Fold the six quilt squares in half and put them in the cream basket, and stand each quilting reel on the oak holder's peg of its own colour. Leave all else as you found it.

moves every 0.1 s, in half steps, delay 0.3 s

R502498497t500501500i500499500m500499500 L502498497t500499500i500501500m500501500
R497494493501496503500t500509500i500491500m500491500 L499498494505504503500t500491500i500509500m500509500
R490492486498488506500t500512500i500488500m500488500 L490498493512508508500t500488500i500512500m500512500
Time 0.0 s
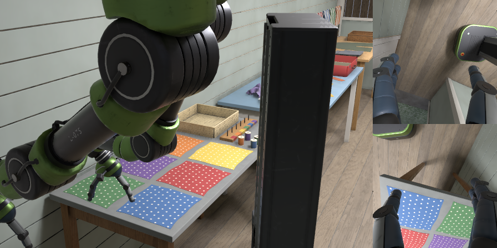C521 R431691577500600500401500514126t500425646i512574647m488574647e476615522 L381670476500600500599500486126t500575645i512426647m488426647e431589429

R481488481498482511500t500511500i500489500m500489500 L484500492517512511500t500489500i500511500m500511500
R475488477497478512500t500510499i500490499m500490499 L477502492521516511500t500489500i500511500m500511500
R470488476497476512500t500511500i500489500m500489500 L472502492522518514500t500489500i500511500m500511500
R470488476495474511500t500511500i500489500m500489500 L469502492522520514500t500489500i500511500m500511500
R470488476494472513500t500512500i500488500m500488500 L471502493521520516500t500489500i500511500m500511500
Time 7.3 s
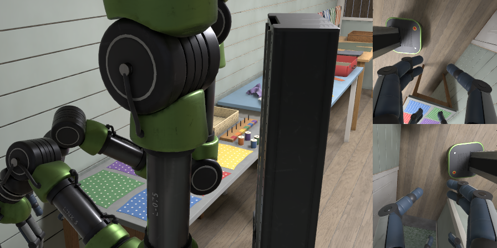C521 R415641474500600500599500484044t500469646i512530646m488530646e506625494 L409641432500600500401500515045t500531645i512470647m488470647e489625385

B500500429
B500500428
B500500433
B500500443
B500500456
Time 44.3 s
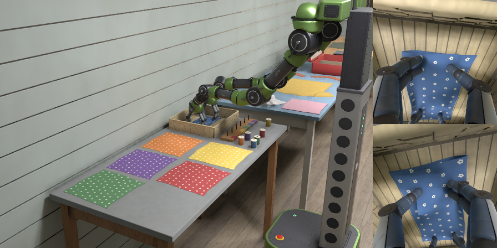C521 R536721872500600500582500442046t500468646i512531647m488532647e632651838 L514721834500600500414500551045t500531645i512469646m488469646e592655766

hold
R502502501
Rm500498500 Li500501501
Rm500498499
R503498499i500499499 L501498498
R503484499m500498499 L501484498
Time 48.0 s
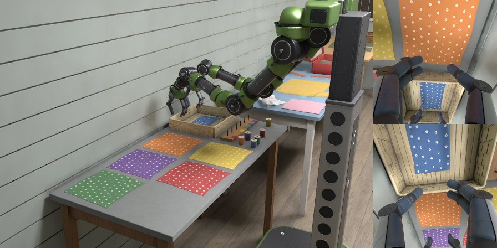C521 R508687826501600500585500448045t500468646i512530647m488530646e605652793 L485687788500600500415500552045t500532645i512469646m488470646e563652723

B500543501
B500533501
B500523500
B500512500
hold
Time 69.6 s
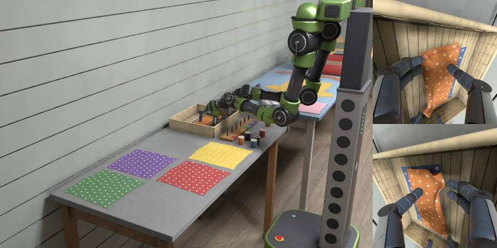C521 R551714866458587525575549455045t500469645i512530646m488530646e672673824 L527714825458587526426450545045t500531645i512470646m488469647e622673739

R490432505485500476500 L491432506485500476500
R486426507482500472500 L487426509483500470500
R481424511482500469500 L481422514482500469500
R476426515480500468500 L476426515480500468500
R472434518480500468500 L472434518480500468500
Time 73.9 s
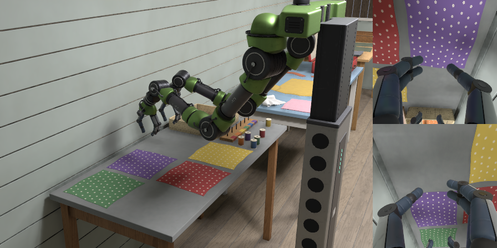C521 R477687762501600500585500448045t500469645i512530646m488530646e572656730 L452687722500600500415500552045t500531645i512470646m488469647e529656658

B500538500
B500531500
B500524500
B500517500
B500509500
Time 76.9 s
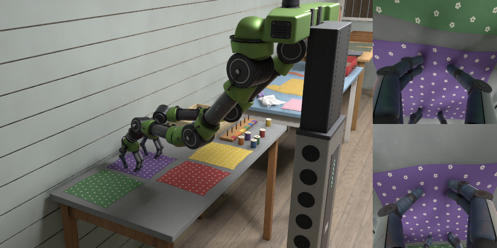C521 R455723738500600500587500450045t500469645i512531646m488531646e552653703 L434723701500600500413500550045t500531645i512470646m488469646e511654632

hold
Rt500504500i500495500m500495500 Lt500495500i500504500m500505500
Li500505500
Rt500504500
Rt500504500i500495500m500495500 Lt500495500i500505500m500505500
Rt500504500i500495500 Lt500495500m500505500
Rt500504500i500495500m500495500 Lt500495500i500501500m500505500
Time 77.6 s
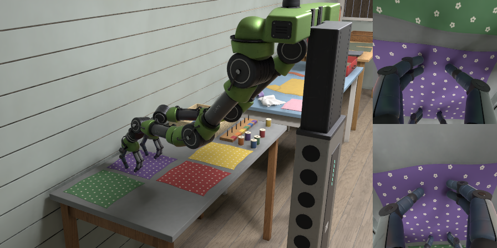C521 R455723738500600500587500450041t500471645i512529647m488530647e552653703 L434723701500600500413500550040t500528645i512471647m488472647e510654632

Rt500505500i500495500m500499500 Lt500495500m500505500
Ri500495500 Lt500495500m500506500
Rt500505500i500495500 Lt500495500m500501500
Rt500505500i500495500m500499500 Lt500495500
Rt500505500i500495500 Lt500495500
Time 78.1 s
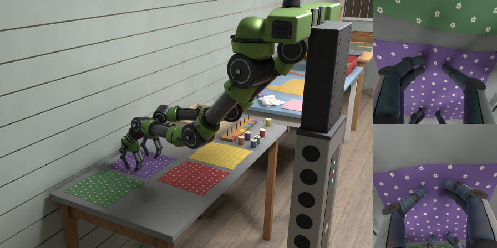C521 R455723738500600500587500450033t500476645i512522647m488530647e552652703 L434723701500600500413500550031t500521645i512471647m488474647e510654632

Rt500505500i500495500m500499500 Lt500495500
R504504498500500500500t500506500i500495500 Lt500495500
Rt500503500i500494500 Lt500495500
Rt500501500i500494500 Lt500495500
Rt500500499i500493499 Lt500495500
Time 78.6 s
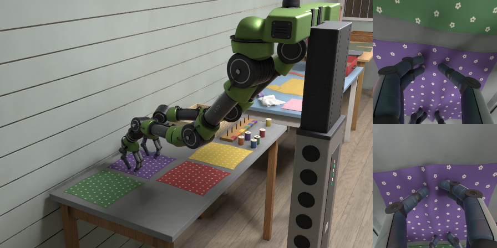C521 R455723738500600500587500450027t500480646i512516647m488531647e552652703 L434723701500600500413500550025t500513645i512471647m488473647e510654632

Rt500502499i500498499 Lt500495500
Rt500515494i500489495m500489497 Lt500495500
Rt500527487i500480490m500479494 Lt500494500
Rt500533480i500474486m500472490 Lt500498499m500502499
Rt500524485i500480489m500479492 Lt500487492i500512497m500514496
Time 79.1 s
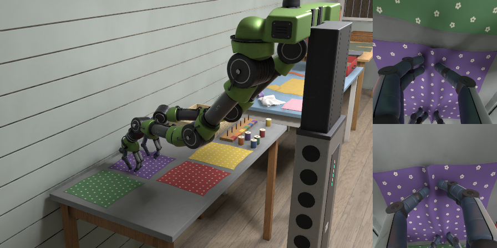C521 R455723738500600500587500450023t500481646i512513647m488530647e552653703 L434723701500600500413500550018t500507646i512471647m488473647e510654632

Rt500520488i500479489 Lt500476484i500522493m500525492
Rm500490497 Lt500471478i500529490m500530489
Lt500479484
Rt500519488i500477489m500489496 Lt500481486
Li500519493m500519492
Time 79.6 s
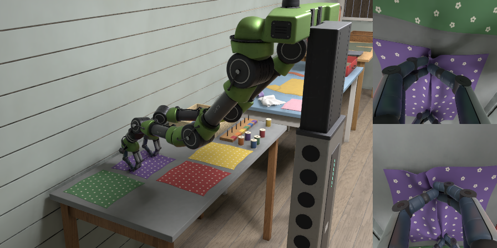C521 R455723737500600500587500450000t500498639i512505643m488510641e552653703 L434723701500600500413500550000t500494639i512481644m488482644e510654632

Rt500520487m500489495
Ri500476488m500488495 Lt500481486
Rt500521487
Ri500476487 Li500520492
hold
R503498499t500522486m500487494 Lm500520492
R503490499i500475486 L502492497
R503480499 L502480497t500480486m500520491
R503464499 L501466498t500480485
R502452501 L501452498i500521492
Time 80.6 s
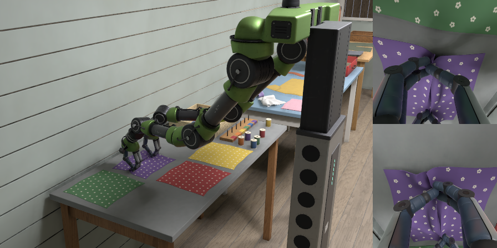C521 R455723737500600500587500450000t500499640i512504645m488509643e552653703 L434723701500600500413500550000t500492639i512483644m488486644e511654632

R503444499t500522485m500486493 L501444498i500521491m500520491
R502442501 L501440498
R502442501 L499440497i500521491
R500442500 L499442497
R500442500 L499442497
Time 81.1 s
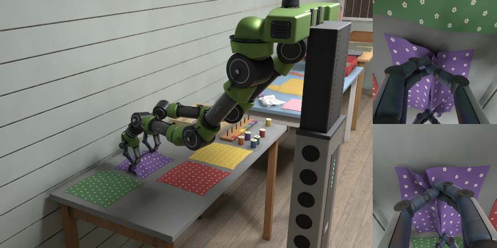C521 R455716737500600500587500450000t500499640i512504645m488509643e553654703 L434716701500600500413500550000t500491639i512483645m488487645e511655631

R502440501 L499442497
R502440501 L501440498
R502440501 L501440498
R502442501 L501440498
R502440501 L498440499
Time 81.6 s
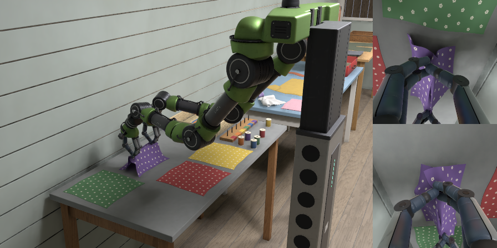C521 R455704737500600500587500450000t500499640i512504645m488510643e553654703 L434704701500600500413500550000t500491639i512483645m488487645e511655631

R503442499 L498442499
R502438501 L498440499
R499430502502500501500 L497430501
R496420507502502504500 L495420504501502503500
R492416512 L488416511502502504500
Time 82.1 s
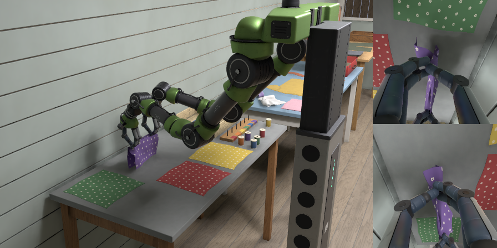C521 R455694737500600500587500450000t500499640i512504645m488510643e552653703 L434694701500600500413500550000t500491639i512483645m488487645e510654632

R487418516502502504500 L483420515501502506500
R483426520504502505500 L478426519503502507500
R477434521505502508500 L473434520505502508500
R467442526506502509500 L463442524505502510500
R460448529507502512500 L455448526507502512500
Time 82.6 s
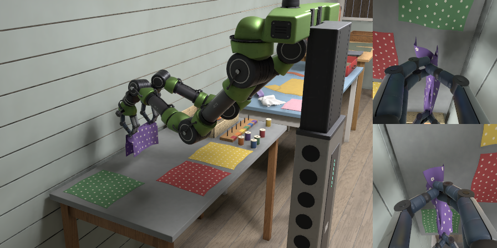C521 R453678739498600501586502449000t500499640i512504645m488509643e549650704 L432678703498600501414498551000t500491639i512483645m488487645e507651635

R455458528507500512500 L451456528507500512500
R458468528507500512500 L455466526507500512500
R467480522 L464476519
R477486516504500505500 L475484513503500507500
R487492509 L487490506502500504500
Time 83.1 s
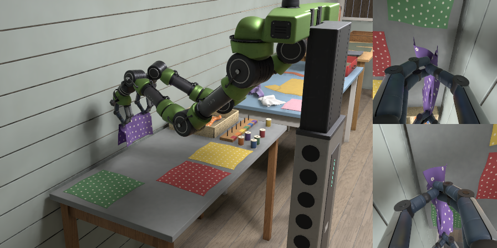C521 R445667745491599505585510449000t500499640i512504645m488510643e543644707 L424668709492600505415490552000t500491639i512483645m488487645e502644640

hold
hold
hold
hold
hold
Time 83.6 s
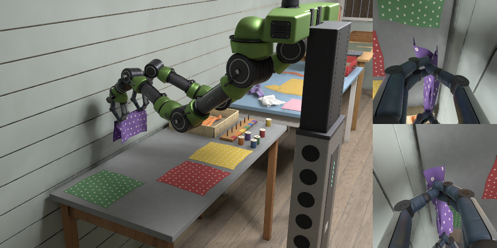C521 R441665747489599507585513449000t500499640i512504645m488510643e540640708 L419666711489599507415487551000t500491639i512483645m488487645e500641641

hold
hold
hold
hold
hold
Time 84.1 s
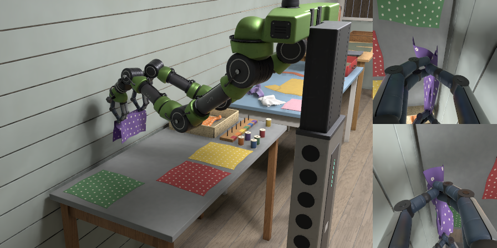C521 R441665747488599507585514449000t500499640i512504645m488510643e540640708 L419665711488599507415486551000t500491639i512483645m488487645e500641641

hold
hold
hold
hold
hold
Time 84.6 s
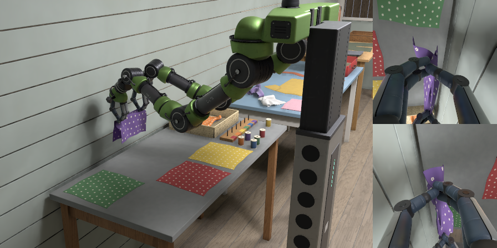C521 R441665747488599507585514449000t500499640i512504645m488510643e540640708 L419665711488599507415486551000t500491639i512483645m488487645e500641641

hold
B500499500
B500495500
B500489500
B500481500
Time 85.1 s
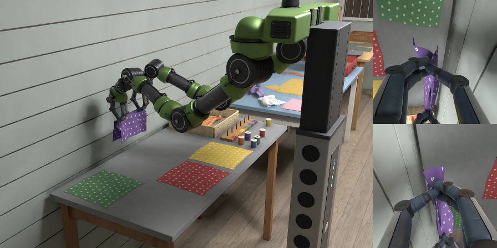C521 R441665747488599507585514449000t500499640i512504645m488510643e540640708 L419665711488599507415486551000t500491639i512483645m488487645e500641641

B500474500
B500467500
B500460500
B500453500
B500448500
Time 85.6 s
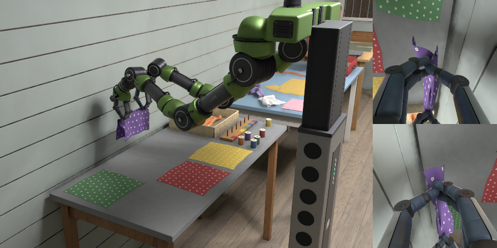C521 R445665754489599507585514449000t500499640i512504645m488510643e544640714 L423665718488599508415486551000t500491639i512483645m488487645e504641647

B500443500
B500439500
B500435500
B500431500
B500428500
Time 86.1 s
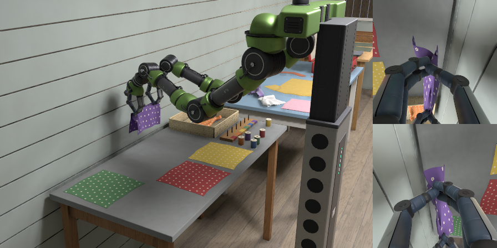C521 R458665776489599507585514449000t500499640i512504645m488510643e557640735 L437665741488599507415486551000t500491639i512483645m488487645e516641668

B500426501
L503498499 B500426500
B499425500
B499425500
B500426501
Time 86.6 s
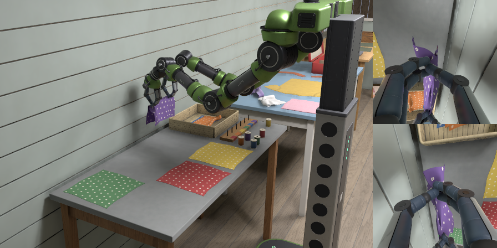C521 R475665804488599507585514449000t500499640i512504645m488510643e575640765 L454665768488599507415486551000t500492639i512483645m488487645e535641698

B500429500
B500431500
B500434500
B500438500
B500443500
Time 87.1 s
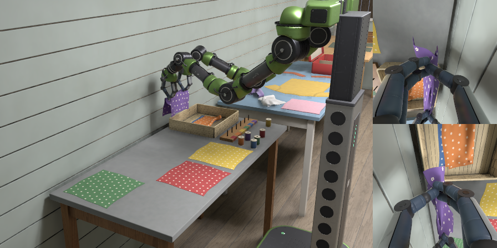C521 R497665840488599507585514449000t500499640i512504645m488510643e595640798 L476665804488599507415486551000t500492639i512483645m488487644e555641731

B500448500
B500454500
B500460500
B500467500
B500473500
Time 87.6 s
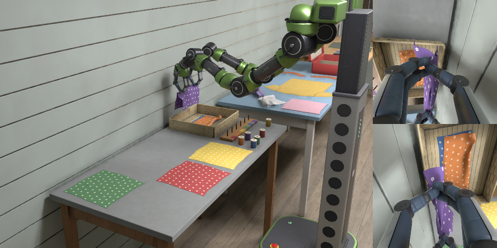C521 R513665865488599507585514449000t500499640i512504645m488510643e611640824 L491665830488599507415486551000t500492639i512483645m488487644e571641757

B500481500
B500488500
hold
hold
hold
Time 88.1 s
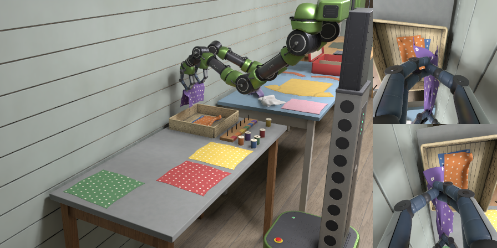C521 R520665878488599507585514449000t500499640i512504645m488510643e619640838 L499665842488599507415486551000t500492639i512483645m488487644e579641771

hold
hold
hold
R503498499
hold
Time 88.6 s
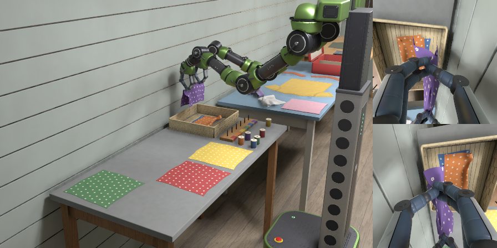C521 R520665877488599507585514449000t500499640i512504645m488510643e620640839 L498665842488599507415486551000t500492639i512483645m488487644e580641772

hold
hold
R503498499
hold
L503500499
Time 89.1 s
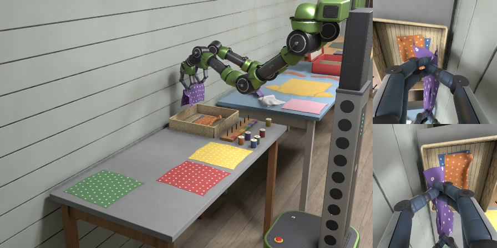C521 R520665878488599507585514449000t500499640i512504645m488509643e620640839 L499665842488599507415486551000t500492639i512483645m488487644e580641772

R503506502502500504500 L502506501502500504500
R501516503505500508500 L501516503505500508500
R498528506507500514500 L498528503509500513500
R497536508510500518500 L497536505510500518500
R499542509513500520500 L496542507513500520500
R498544511515500521500 L495544508514500523500
R498546511515502521500 L495546508514500523500
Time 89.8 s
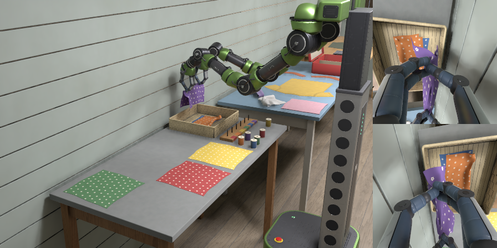C521 R520667878485598509584518449000t500499640i512504645m488509643e622642838 L498668843485598509416482551000t500492639i512483645m488487644e581643771

R496546509514502523500 L495546508514500523500
R496546509514500523500 L495546508512500522500
R496544509512500522500 L495544508512500522500i500521491
R498540511511500519500 L496540507511500519500
R499534509509500515500 L497534505511500516500
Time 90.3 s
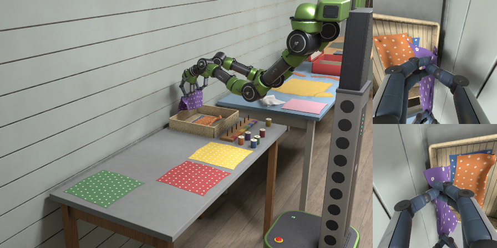C521 R518677881471594518580534451000t500499640i512504645m488510643e629651836 L497677845470594518420465548000t500492639i512483645m488487644e587650767

R498524506509500513500 L498524503509500513500
R500516504i500474485 L499516502
L500508500
R502502501 L501502498501500503500
hold
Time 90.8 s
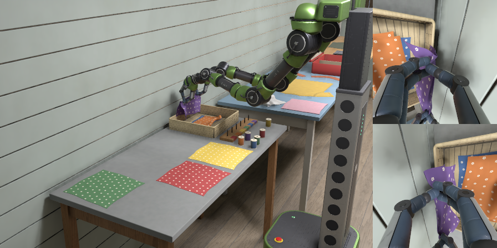C521 R517685883459588524575548455000t500500640i512504646m488510643e635656834 L495685847459588525425452545000t500492639i512483645m488487644e592655763

hold
hold
hold
hold
hold
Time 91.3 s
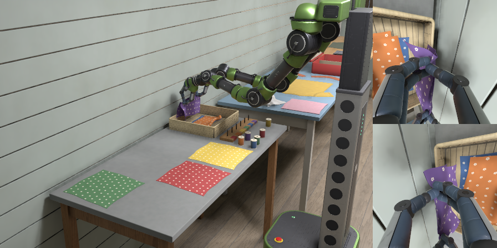C521 R517686883457587526574550455000t500500640i512504646m488510643e636656834 L495686847457586526426450545000t500492639i512483645m488488644e592656763

R503508499 L499508497
R503520499 L499520497
R506534499 L502534497
R509540497 L506540494
R519540489 L518540488
R531536482 L529536478
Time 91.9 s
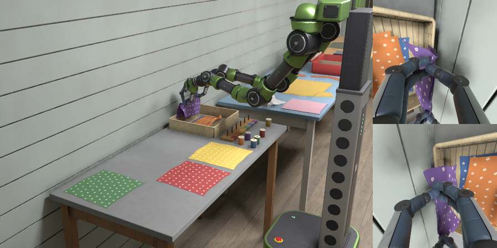C521 R517688883457587526574550455000t500500640i512504646m488510643e636656834 L495688847457586526426450545000t500492639i512483645m488487644e592656763

R539532477 L539532473
R542530475 L542530472
R543530473 L542530472
R543530473 L542530472
R542530475 L542530472
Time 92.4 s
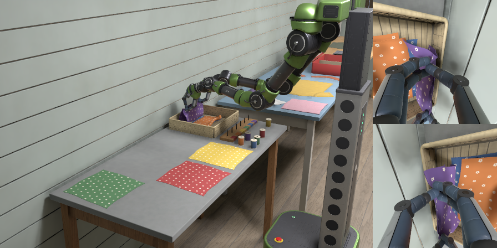C521 R521696880457587526574550455000t500500640i512504646m488510643e640659832 L499696844457586526426450545000t500492639i512483645m488488644e596659760

R542528475 L541528474
R542526475 L542530472
R543528473 L540528471
R542528475 L542528472
R542528475 L540528471
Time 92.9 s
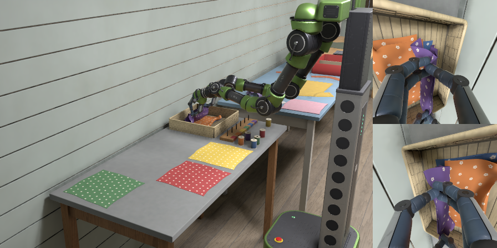C521 R530702875457587526574550455000t500500640i512504646m488510643e649665828 L508702839457586526426450545000t500492639i512483645m488488644e603664754

R542528475 L542528472
R543528473 L542528472
R542526475 L541526474i500521491
R542526475 L542528472
R542528475 L542528472
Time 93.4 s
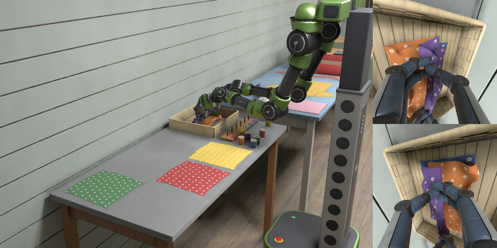C521 R538708870457587526574550455000t500500640i512504646m488510643e658669825 L516708834457586526426450545000t500492639i512484645m488488644e610668747

R542528475 L539528473
R537526479 L535526475
R531520482 L529522481
R523514486 L521516485
R516510489 L515510488
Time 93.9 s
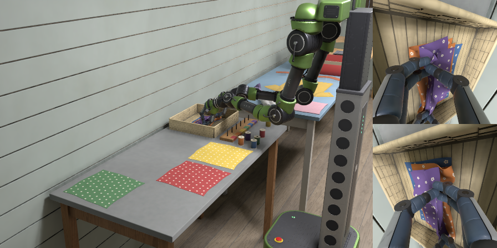C521 R546714865457587526574550455000t500500640i512504646m488510643e666672822 L524714829457586526426450545000t500492639i512484645m488488644e616671741

hold
hold
R503500499 L501500498
L501500498
hold
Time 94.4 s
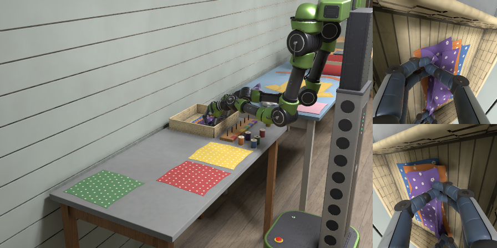C521 R550717863457587526574550455000t500500640i512504646m488510643e671673821 L528717827457586526426450545000t500492639i512484645m488488644e620673737

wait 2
Rt500517489i500479488m500489495 Lt500485488i500518492m500516492
Rt500499499i500497496m500501500 Lt500505500i500506498m500503498
Rt500477505i500518501m500515504 Lt500526505i500491501m500488502
Rt500471505i500525501m500520504 Lt500538506i500486501m500481502
Rt500467505i500527501m500519503 Lt500536505i500484502m500481503
Rt500484502i500515501m500510501 Lt500520502i500491501m500489501
Rt500495500i500505500 Lt500507500m500496500
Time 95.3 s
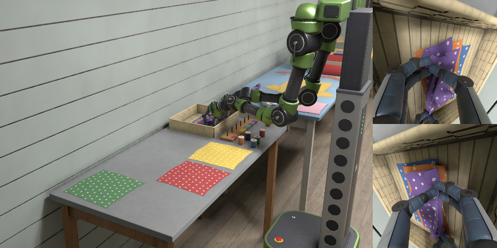C521 R550717863458587526574550455000t500496640i512508645m488513644e671673821 L528717827457586526426450545000t500498640i512484645m488487644e620673737

Rt500501500
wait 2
L501496498
R501496498
R501494498 L501494498
R501492498 L501492498
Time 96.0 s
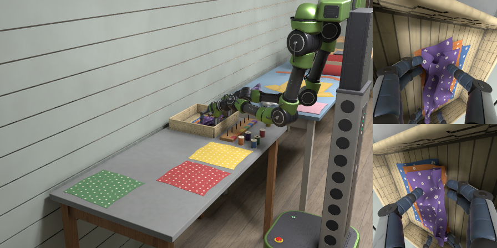C521 R550717863458587526574550455045t500468645i512531647m488530647e671673821 L528717827457587526426450545045t500532645i512470646m488469646e620673737

R503490499 L503490499
R503490499 L503490499
R503490499 L503492499
R501490498 L501492498
R501490498 L501490498
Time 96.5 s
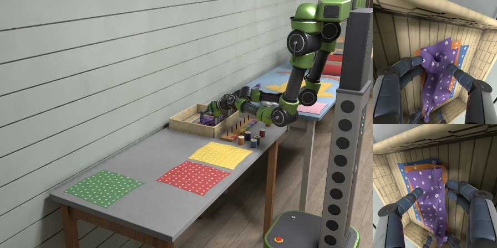C521 R550716863458587526574550455045t500468645i512531647m488530647e671673821 L528716827457587526426450545045t500532645i512470646m488469646e620673737

R501488498 L501486498
R500482500 L500480500499500497500
R502474501498500496500 L500474500496500495500
R500464500494502491500 L500464500495500490500
R499454502490500486500 L499454502493500486500
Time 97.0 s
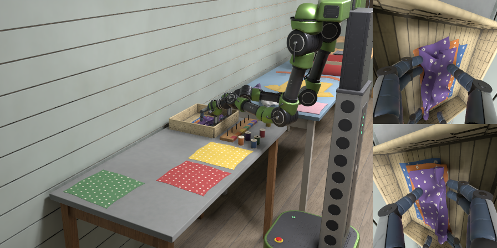C521 R550714863458587526574550455045t500468645i512531647m488530647e671673821 L528714827457587526426450545045t500532645i512470646m488469646e620673737

R493442503487500480500 L495444504489500481500
R490434505485500476500 L491436506485500476500
R485428509482500472500 L485428509482502472500
R480426513482500469500 L480426513480502468500
R473428516480500468500 L473428516480500468500
